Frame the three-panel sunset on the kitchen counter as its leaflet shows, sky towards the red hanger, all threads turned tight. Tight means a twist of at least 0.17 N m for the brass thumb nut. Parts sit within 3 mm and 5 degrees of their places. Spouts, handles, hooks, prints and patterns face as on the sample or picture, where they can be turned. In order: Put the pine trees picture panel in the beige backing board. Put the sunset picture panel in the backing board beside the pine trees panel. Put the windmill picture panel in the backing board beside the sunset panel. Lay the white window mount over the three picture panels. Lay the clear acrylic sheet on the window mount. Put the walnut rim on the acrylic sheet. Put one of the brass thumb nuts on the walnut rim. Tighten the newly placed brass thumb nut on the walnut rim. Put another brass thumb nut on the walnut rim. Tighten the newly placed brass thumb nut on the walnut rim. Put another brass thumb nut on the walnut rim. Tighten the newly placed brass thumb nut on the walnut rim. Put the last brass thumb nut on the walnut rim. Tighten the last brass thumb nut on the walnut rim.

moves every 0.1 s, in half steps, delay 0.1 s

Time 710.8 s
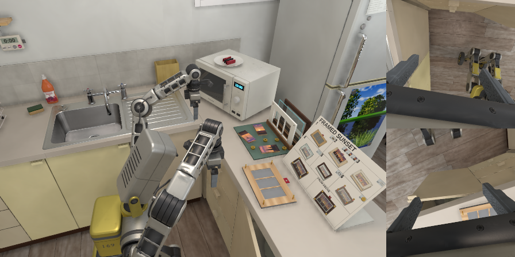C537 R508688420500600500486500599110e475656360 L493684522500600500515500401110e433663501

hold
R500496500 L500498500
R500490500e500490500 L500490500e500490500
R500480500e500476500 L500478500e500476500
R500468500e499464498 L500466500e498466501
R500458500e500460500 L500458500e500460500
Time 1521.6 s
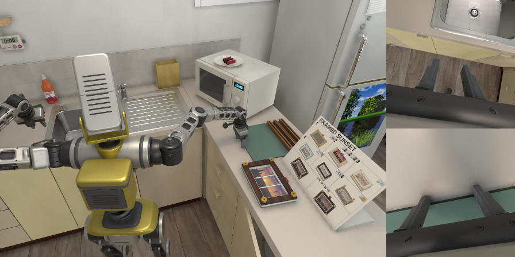C537 R562753542511599503476500597080e497679504 L308685499486587547596500527040e292654407

hold
R499496498
R492488497
R473472494e463462516
R456456489e440448522
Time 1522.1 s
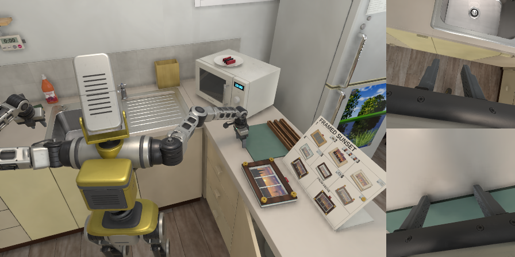C537 R562752542511599503476500597080e496678505 L308685499486587547596500527040e292654407

R440440482
R435432480
R432426479
R431426477
R434428478e426444490
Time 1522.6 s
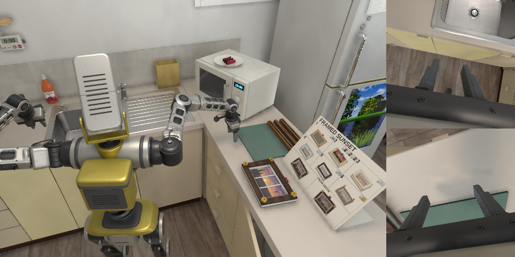C537 R547736538512599504476499597080e476663509 L308685499486587547596500528040e292654407

R437434481e435450486
R452450486e451466488
R470468491
R487486495
hold
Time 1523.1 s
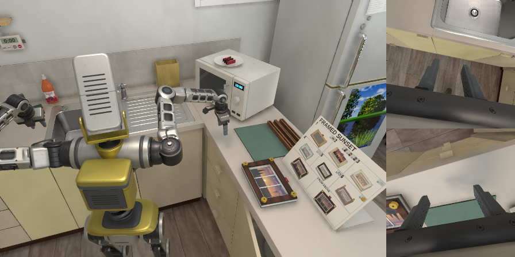C537 R533721534512599504476499597080e460652507 L308685499486587547596500528040e292654407

hold
hold
hold
hold
hold
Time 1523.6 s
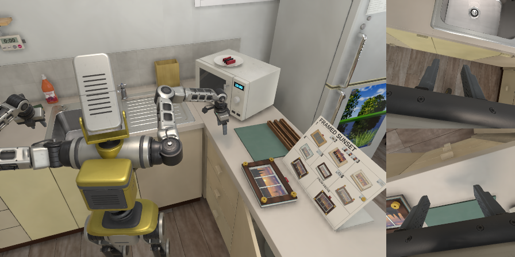C537 R532720533512599503476500597080e460651507 L308685499486587547596500527040e292654407

hold
hold
hold
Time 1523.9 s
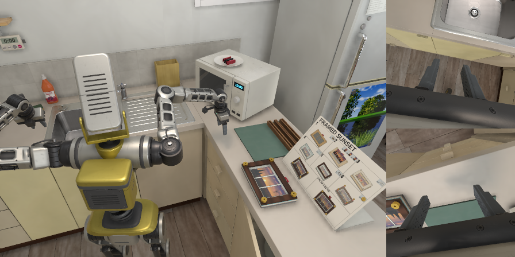C537 R532721533512599503476500597080e460651507 L308685499486587547596500527040e292654407

hold
R498500501
done
